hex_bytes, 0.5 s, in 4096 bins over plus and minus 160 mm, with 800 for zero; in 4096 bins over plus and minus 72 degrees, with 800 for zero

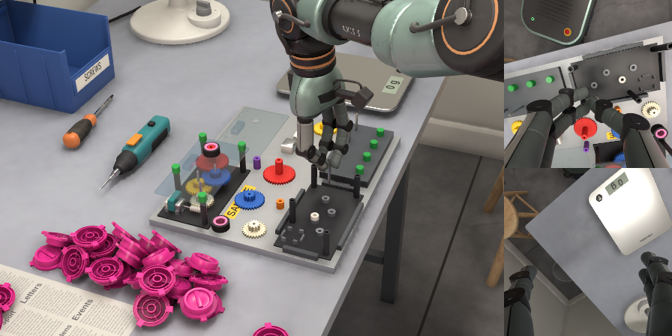R 213 519 1384, 0 100 0, -83 0 -55, 126, tips 0 -75 146, 12 74 147, -12 74 147. L 78 651 912, 11 99 -1, -64 7 -77, 0, tips 0 6 146, 12 -8 147, -12 -4 146. Base. Camera 735, -2 59 81, 100 4 0

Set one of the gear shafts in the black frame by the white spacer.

8048027FE80080080000080080080080080080080080080098CB1B8A27FC7FC828FFF800800800800800800800800800800800800
